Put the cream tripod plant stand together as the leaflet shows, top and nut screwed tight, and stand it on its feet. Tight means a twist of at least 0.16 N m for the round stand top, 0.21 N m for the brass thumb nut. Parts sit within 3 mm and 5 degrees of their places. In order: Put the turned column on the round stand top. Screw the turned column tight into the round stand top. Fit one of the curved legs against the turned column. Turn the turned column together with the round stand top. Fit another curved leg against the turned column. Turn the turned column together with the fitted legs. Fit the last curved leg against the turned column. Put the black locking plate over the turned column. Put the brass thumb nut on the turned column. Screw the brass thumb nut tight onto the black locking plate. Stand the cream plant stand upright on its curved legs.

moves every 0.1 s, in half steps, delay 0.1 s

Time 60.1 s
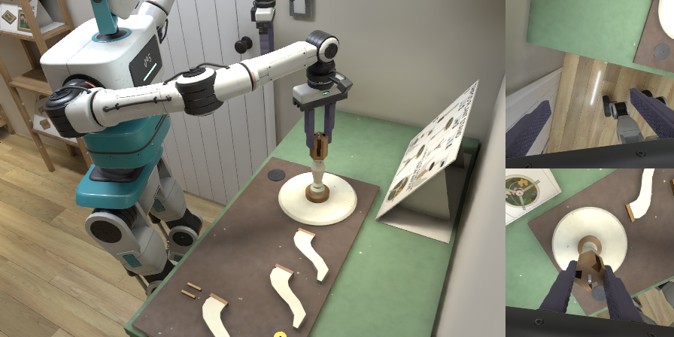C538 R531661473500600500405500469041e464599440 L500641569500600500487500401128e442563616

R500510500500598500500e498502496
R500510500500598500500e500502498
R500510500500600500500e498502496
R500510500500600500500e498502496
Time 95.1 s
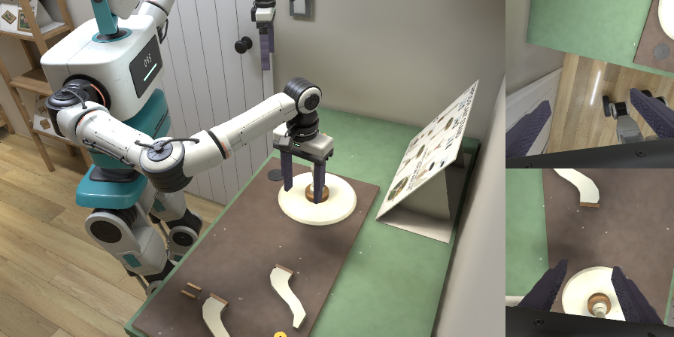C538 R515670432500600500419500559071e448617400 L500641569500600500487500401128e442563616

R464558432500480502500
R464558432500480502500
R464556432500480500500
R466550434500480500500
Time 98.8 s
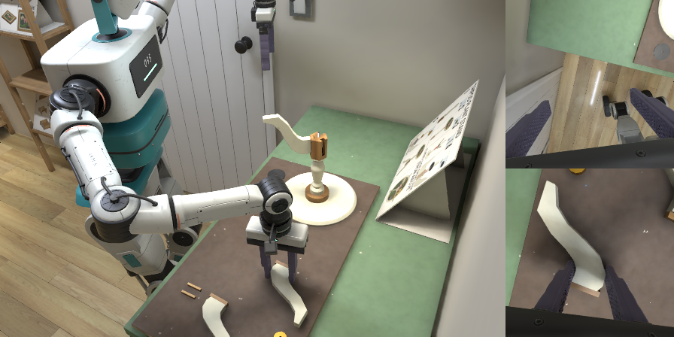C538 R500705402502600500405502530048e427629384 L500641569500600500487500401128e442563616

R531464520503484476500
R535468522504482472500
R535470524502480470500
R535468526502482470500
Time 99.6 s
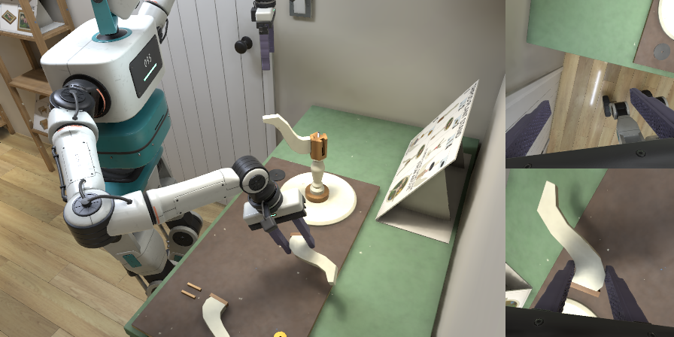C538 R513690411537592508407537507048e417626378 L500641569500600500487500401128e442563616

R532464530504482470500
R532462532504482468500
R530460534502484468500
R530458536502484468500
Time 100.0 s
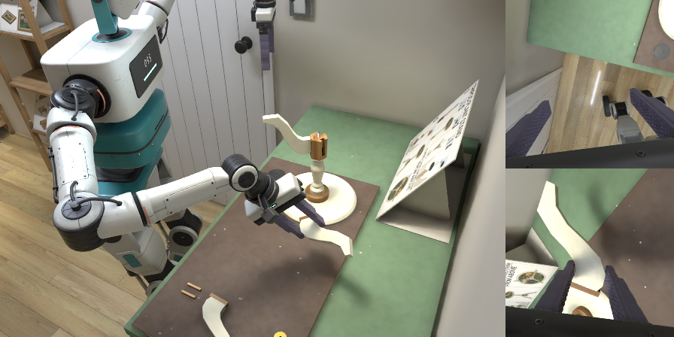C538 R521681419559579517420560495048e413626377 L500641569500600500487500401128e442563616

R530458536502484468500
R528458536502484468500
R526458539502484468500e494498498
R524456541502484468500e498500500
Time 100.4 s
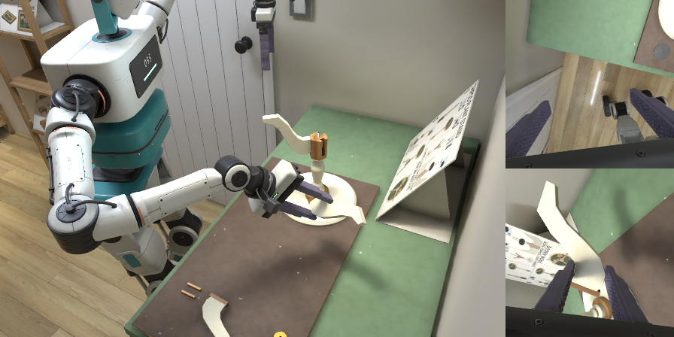C538 R528672427573563526438578487048e411627376 L500641569500600500487500401128e442563616

R524456541502484470500
R524458543502484470500
R522456545502486468500
R519456547502486468500
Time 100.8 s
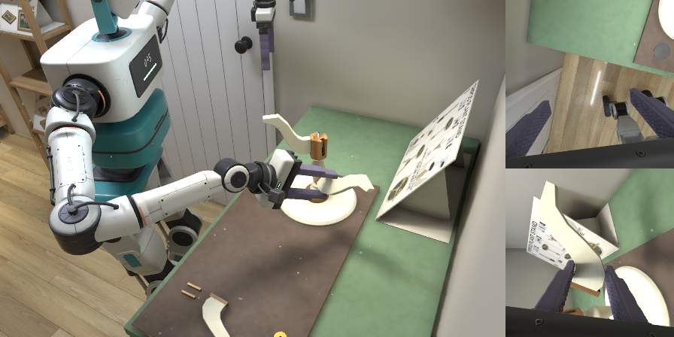C538 R533663435581546535458589482048e412628377 L500641569500600500487500401128e442563616

R517456549500486468500
R517454551500486468500
R515456553500486468500
R513456555500486468500
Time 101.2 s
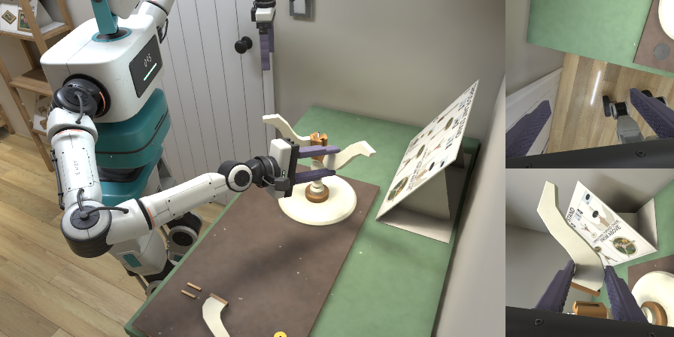C538 R537652447586523546486597478048e414634379 L500641569500600500487500401128e442563616

R511460557500488470500
R503472554499490476500
R495486548499492482500
R492496534501496490500
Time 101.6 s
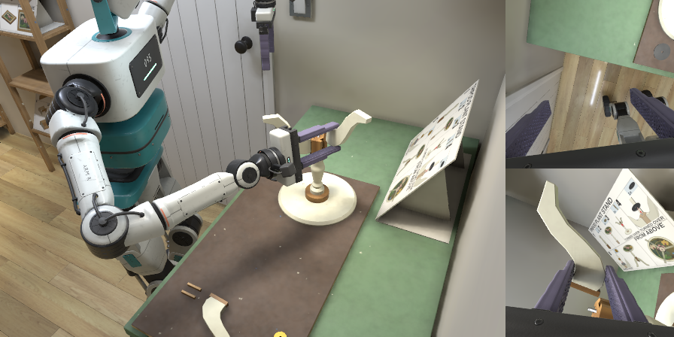C538 R539644460584504554510597478048e419642384 L501641569500600500487500401128e442563616

R493504520500498496500
R496504508500500498500
hold
hold
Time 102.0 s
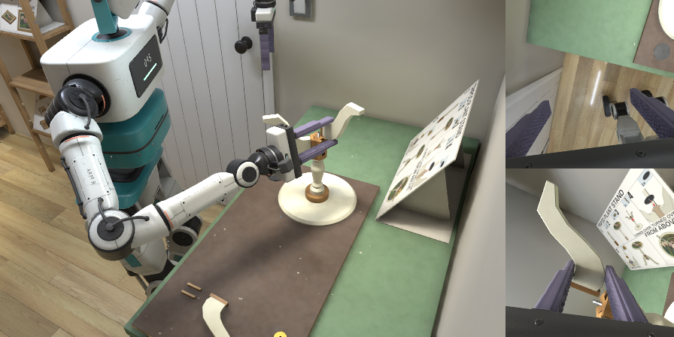C538 R538644465583500556515596478048e419647387 L500641569500600500487500401128e442563616

hold
R500506500
R498512498500502502500
R498516498
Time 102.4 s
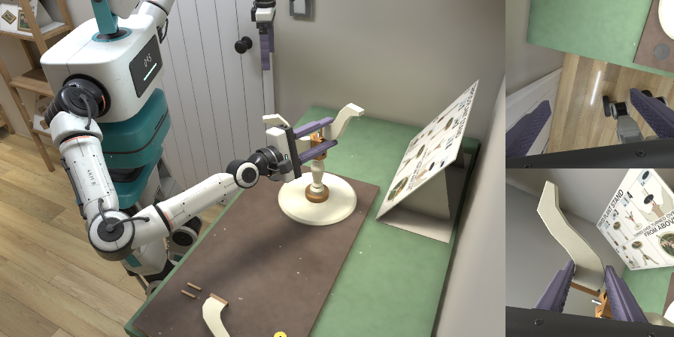C538 R538645465583500556515596478048e419647387 L500641569500600500487500401128e442563616

R500516500500502502500
R502516500
R500510500
hold
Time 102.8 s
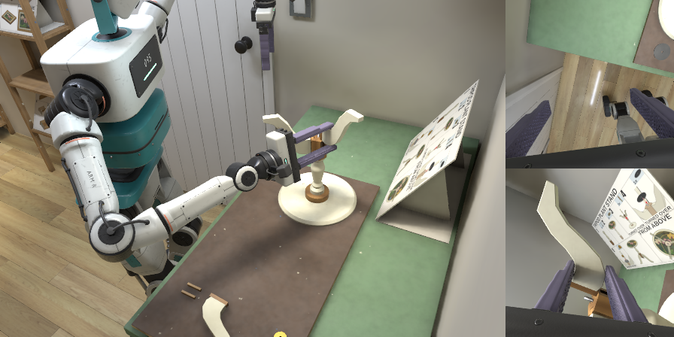C538 R538648465584501554513597478048e418650388 L500641569500600500487500401128e442563616

R500500500
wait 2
R500506500
R500516500
R500532500
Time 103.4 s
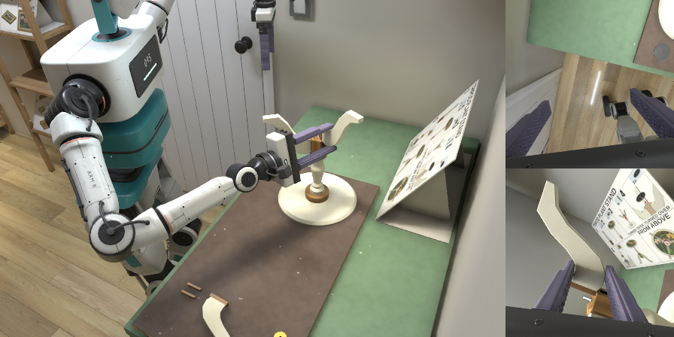C538 R538649465584501554513597478048e417650389 L500641569500600500487500401128e442563616

R500542500
R500540500
R498532500
R500520500
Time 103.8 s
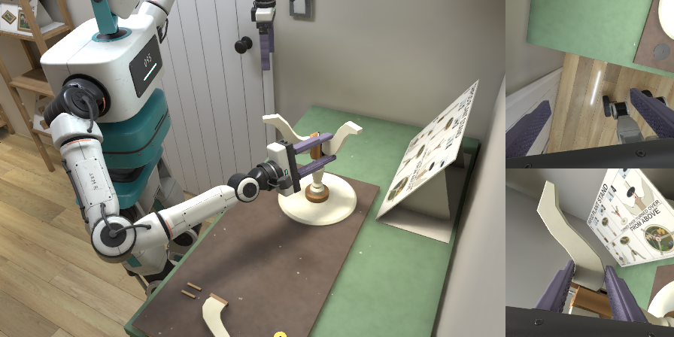C538 R538657465584501555513597478048e416654390 L500641569500600500487500401128e442563616

R500512500
hold
hold
R500504500500500502516
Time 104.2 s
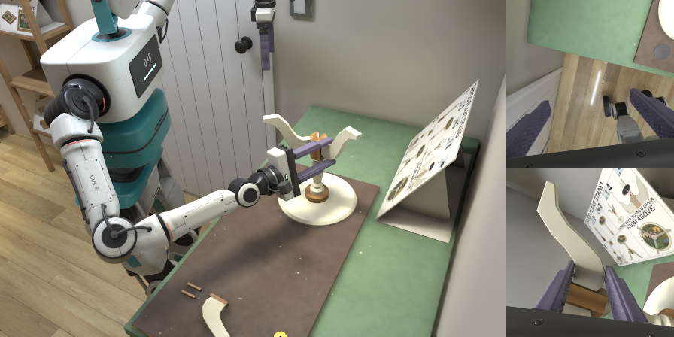C538 R538660465584500555514597478048e416655391 L500641569500600500487500401128e442563616

hold
hold
hold
hold
hold
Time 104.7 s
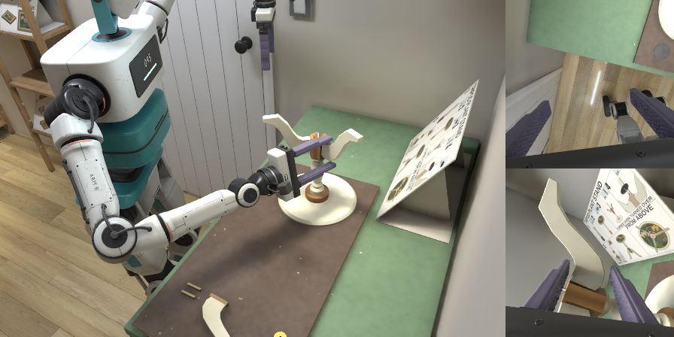C538 R538660465584501554513597478064e416655391 L500641569500600500487500401128e442563616

R494498496
R486498491
R475498485
R465498478498498502500
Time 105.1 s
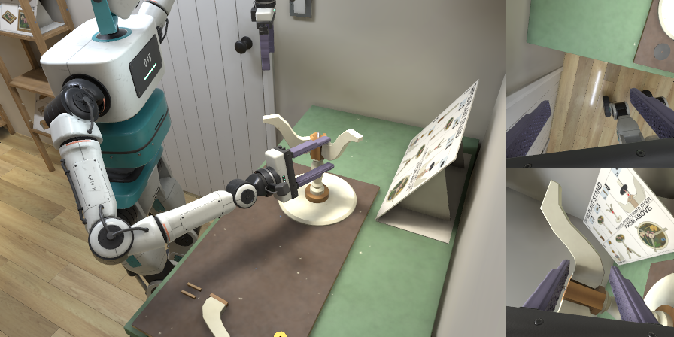C538 R536660463584501555513597478064e415654390 L500641569500600500487500401128e442563616

R467498482492498508497
R478496493485496513500
R492494504481494519500e522428469
R502492508477494525500e537416474
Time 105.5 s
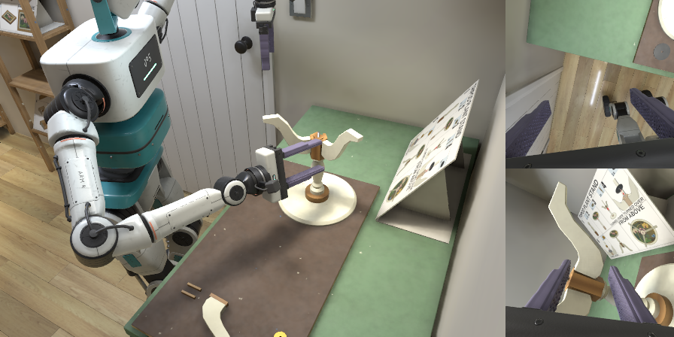C538 R530659460582512555506595470061e411647384 L500641569500600500487500401128e442563616

R503490510475494527500e547410483
R505488510475496527500
R505488510475496527500
R505486514475494527500
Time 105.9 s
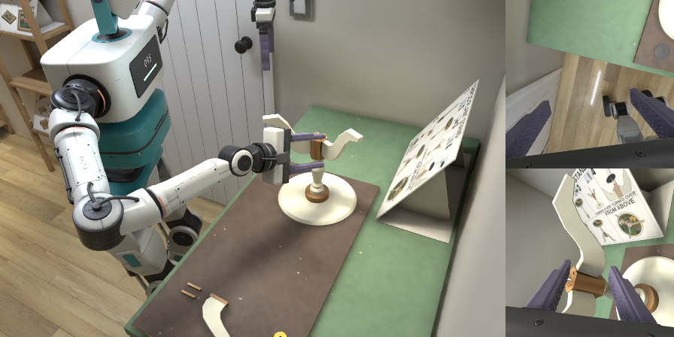C538 R531657463575538553489588453061e420630380 L500641569500600500487500401128e442563616

R507484512475494527500
R505484512476496529500
R503486512476496529500
R503488510477496527500
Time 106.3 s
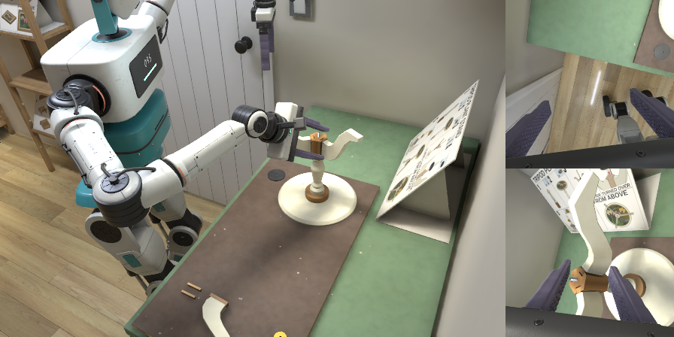C538 R532654465563562547474573437061e431620385 L500641569500600500487500401128e442563616

R503488510477496527500
R503488510477496527500
R501488510477496527500
R499490512477498527500
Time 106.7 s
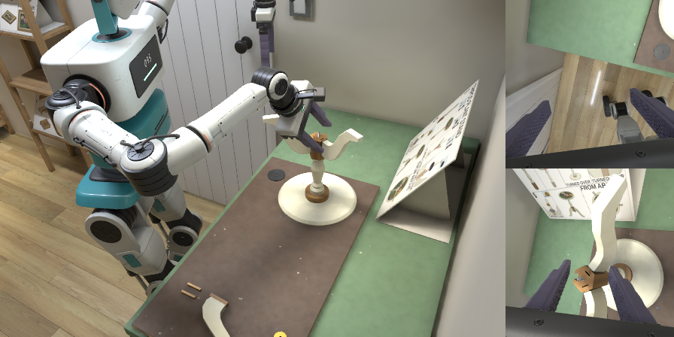C538 R533651468546581536463554424061e444611394 L500641569500600500487500401128e442563616

R499492512476498529500
R497494512476496529500
R495494512477496527500
R495496510477498527500
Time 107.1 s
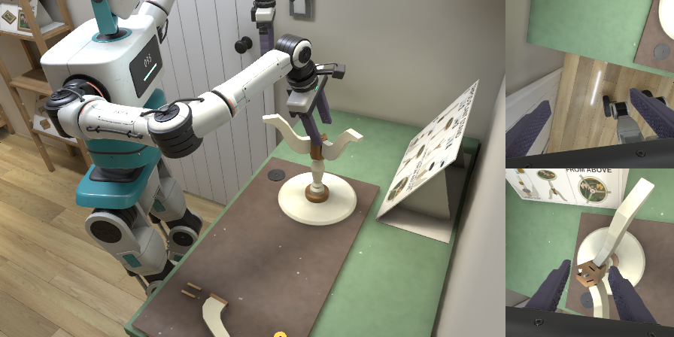C538 R532649470526594521456530415061e455602410 L500641569500600500487500401128e442563616

R495496512477496527500
R493498512479496527500
R493498510483498521500
R496498506487500513500
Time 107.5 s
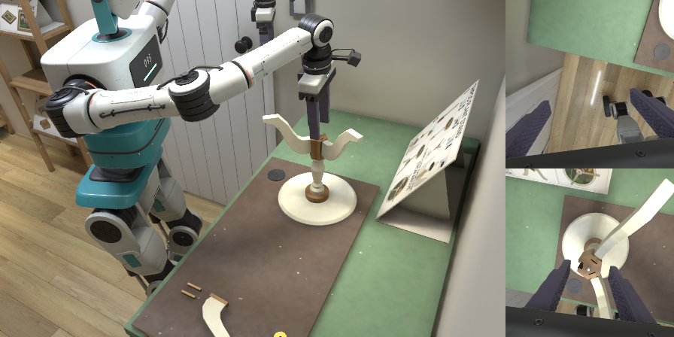C538 R531649473505600505455507411061e462597432 L501641569500600500487500401128e442563616

R498500502492500508500
hold
hold
hold
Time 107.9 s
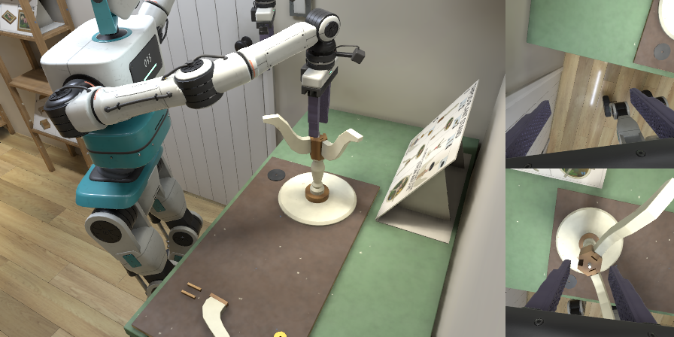C538 R530648474499600500455500411061e464595442 L500641569500600500487500401128e442563616

hold
R502508500
R500518500
R500530500
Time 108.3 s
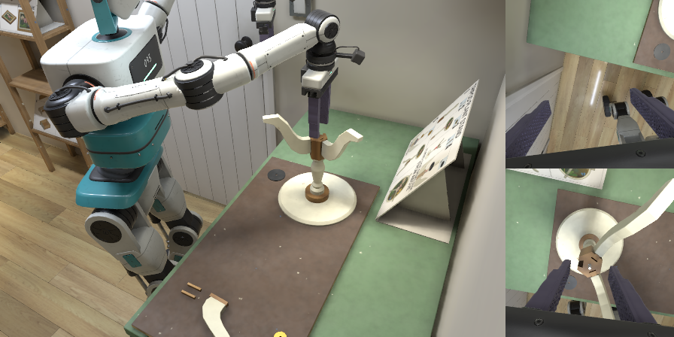C538 R530650473500600500455500411061e464596442 L500641569500600500487500401128e442563616

R500540500
R502542500
R500536500
R500524500
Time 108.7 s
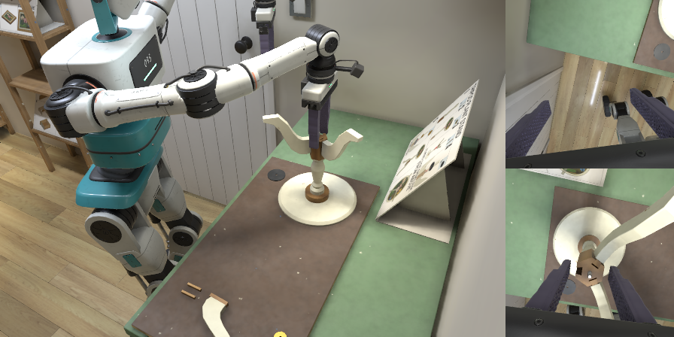C538 R530658473500600500455500411061e464600440 L500641569500600500487500401128e442563616

R500514500
hold
hold
R500500500500500500460
R500500500500500500460
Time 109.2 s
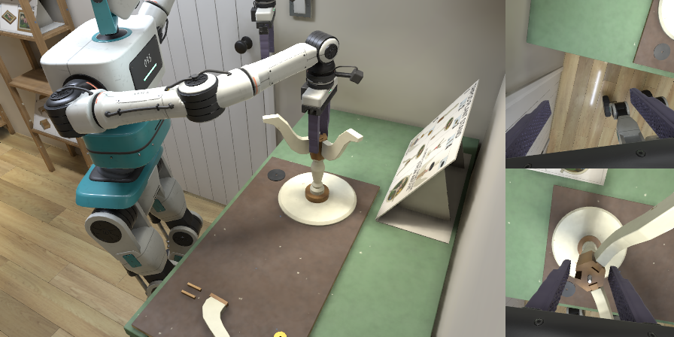C538 R530661473500600500455500411061e464602439 L500641569500600500487500401128e442563616

R500500500500500500460
R500500500500500500460
R500500500500500500490
R500500500500500500490
R500500500500506500490
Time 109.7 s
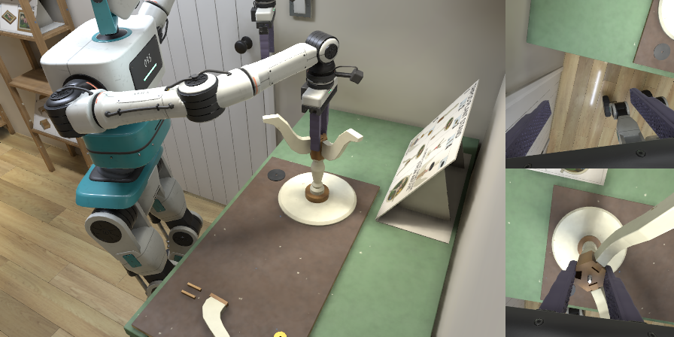C538 R530661473500600500455500411041e464602439 L500641569500600500487500401128e442563616

R500500500500534500500
R500500500500566500500
R500498500500578500500
R500498500500580500500
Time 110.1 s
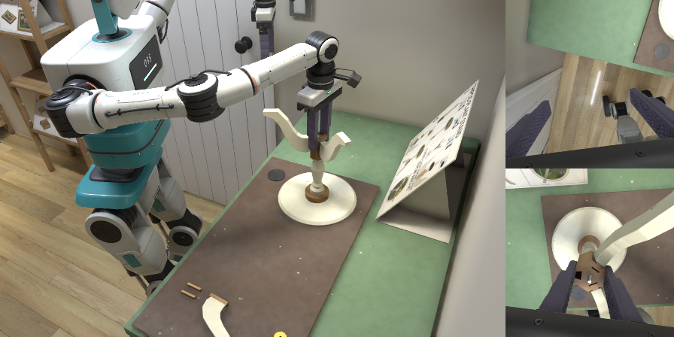C538 R530661473500600500429500430042e464602439 L500641569500600500487500401128e442563616

R500498500500582500500
R500498500500580500500
R500498500500580500500
R500498500500580500500
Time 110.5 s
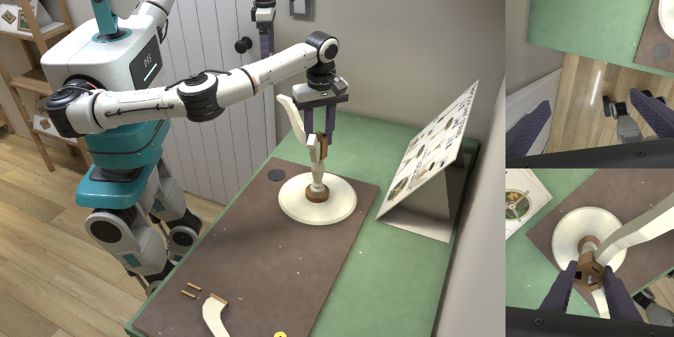C538 R531661473500600500403500476042e464602439 L501641569500600500487500401128e442563616

R500498500500578500500
R500498500500578500500
R500498500500580500500
R498498500500574500500
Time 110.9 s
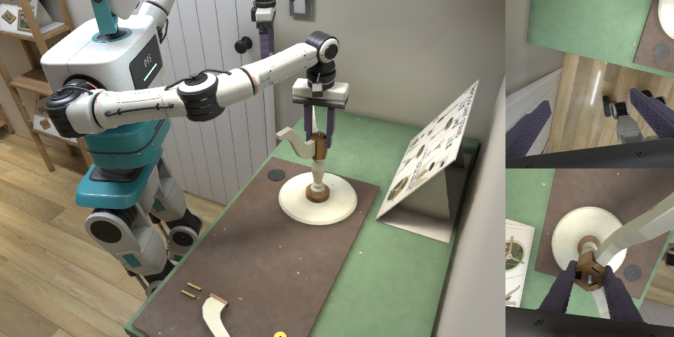C538 R530661473500600500410500543042e464601439 L500641569500600500487500401128e442563616

R498498500500546500500
hold
hold
hold
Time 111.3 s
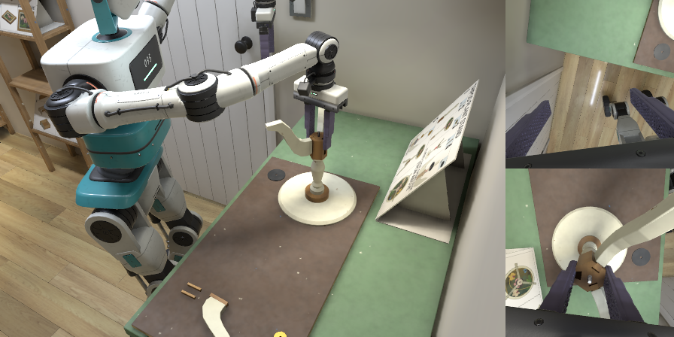C538 R530661474500600500425500566041e464601439 L501641569500600500487500401128e442563616

R500498500500500500500
hold
R500498500500500500518
hold
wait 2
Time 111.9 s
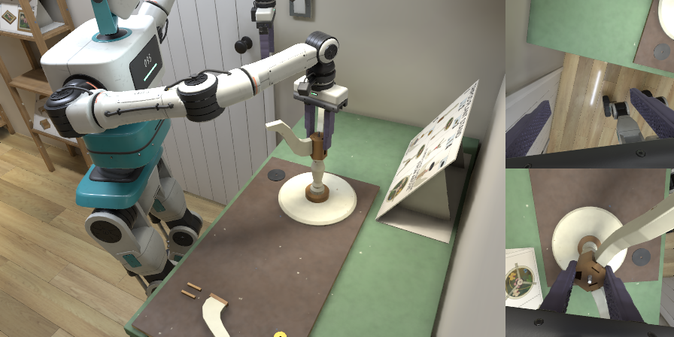C538 R530661473500600500425500566041e464601439 L501641569500600500487500401128e442563616

hold
hold
R500496500
R500486500
R500470500
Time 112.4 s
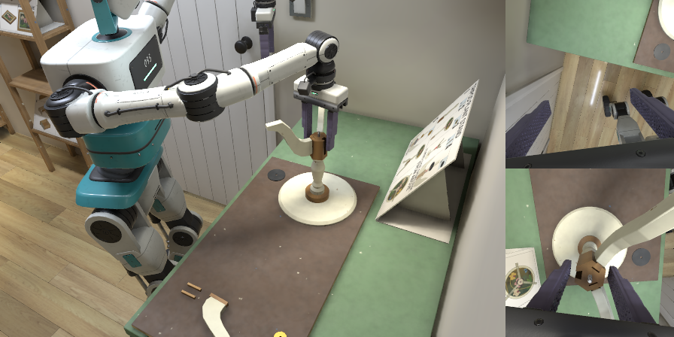C538 R531660473500600500425500566059e464601439 L500641569500600500487500401128e442563616

R498452500
R497448488
R496460468
R491478443500500498500
